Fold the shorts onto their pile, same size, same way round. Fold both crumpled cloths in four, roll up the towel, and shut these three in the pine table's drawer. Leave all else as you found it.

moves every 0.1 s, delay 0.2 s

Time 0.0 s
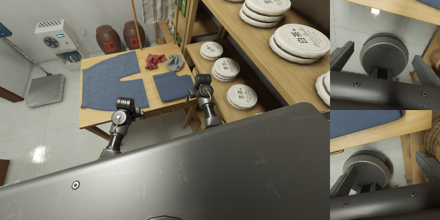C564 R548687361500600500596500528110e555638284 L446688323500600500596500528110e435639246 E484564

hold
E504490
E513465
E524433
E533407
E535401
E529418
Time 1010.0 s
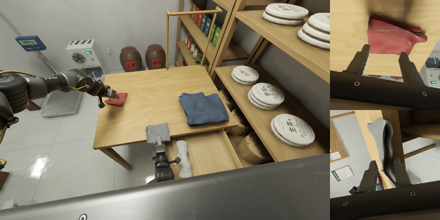C555 R487670320486534593505594467029e547641220 L408656388507588547401500516056e382561308 E491554

R500496502
hold
hold
R500499500
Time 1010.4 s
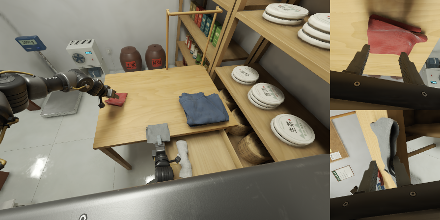C555 R487669320486534593505594466029e547640221 L408656388507588547401500516056e382561308 E491554

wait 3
R501500501
R500500502
R500501504
R499501505
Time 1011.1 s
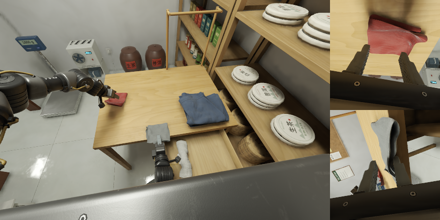C555 R487669320486534593505594467029e547640221 L408656388507588547401500516056e382561308 E491554

R500501506
R499500506499499500497
R499500506
R499501506
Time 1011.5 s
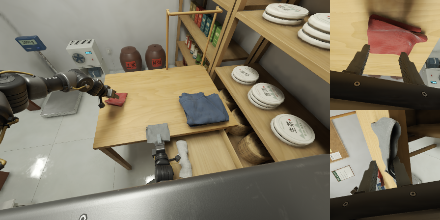C555 R486669322486534593505594467029e546641222 L408656388507588547401500516056e382561308 E491554

R500501505
R500501504
hold
R500500501
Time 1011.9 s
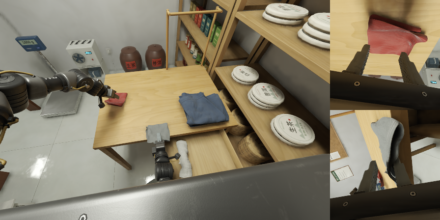C555 R486669324485535593505594466026e546641224 L408656388507588547401500516056e382561308 E491554

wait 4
R500500500500500500496
R500501500500500500489
R500502499501501500500
R500503499501501500483
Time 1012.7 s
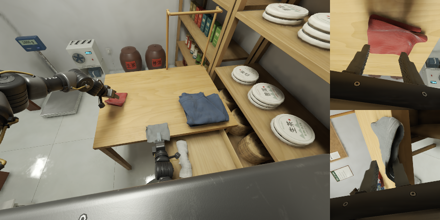C555 R486669325485535593505594466026e546641224 L408656388507588547401500516056e382561308 E491554

R500503498
R500504498500500500497
hold
R500502499500500500503
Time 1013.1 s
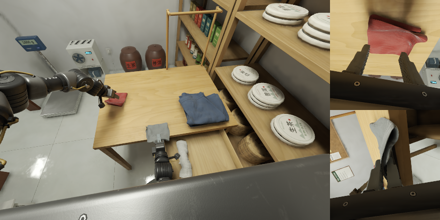C555 R486670324486534593505594467004e545641224 L408656388508588547401500516056e382561308 E491554

hold
hold
hold
hold
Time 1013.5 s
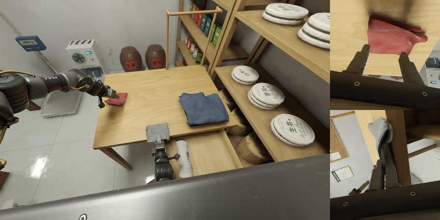C555 R486671324486534593505594467004e545641224 L408656388507588547401500516056e382561308 E491554

R501500500
hold
hold
R500500500
hold
R500500500500500500495
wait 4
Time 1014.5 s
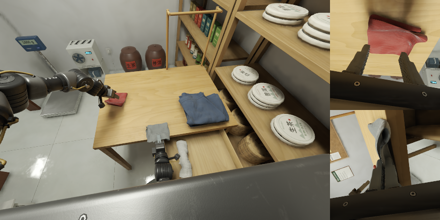C555 R486671324486534593505594467003e546641224 L408656388507588547401500516056e382561308 E491554

hold
R501497500499500500500
R502494500498499500500e505501502
R504489499497498500500
R507486499495498499500
R510482498494498499500
R513480498494497499500
